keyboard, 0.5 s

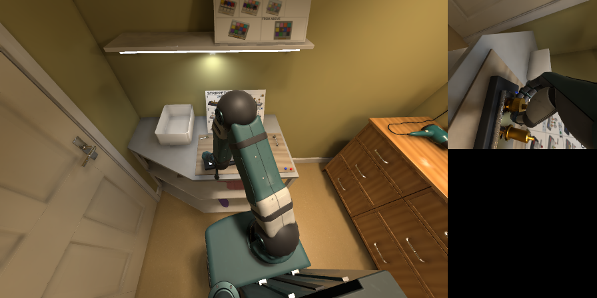R -70 750 524, 24 82 51, -90 -1 44, 29, tips 15 24 124, 24 68 125, 7 68 125. Base. Head -12 52. Camera 821, 0 78 62, 100 0 0

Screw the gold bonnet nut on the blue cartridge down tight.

> d1 r1 w2 k24 e42 j29 x16 middle -1 -1 -1
